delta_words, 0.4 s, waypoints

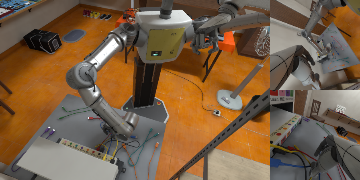R -119 888 387, -13 97 -20, -85 0 53, 9, tips 17 33 122, 18 69 124, 6 47 80, -11 43 72. L 300 356 511, 11 86 -49, 99 -8 8, 17, tips 16 -27 122, 17 -74 123, 7 -47 80, -11 -44 71. Base. Camera 923, 3 76 65, 100 -4 0

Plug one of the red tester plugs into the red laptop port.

R left 1 down 2 tipaway 0 close 2t500502500i500498500m500500500r500500500 L right 0 open 1t499500500i500500500m500499500r500500500 B500500500
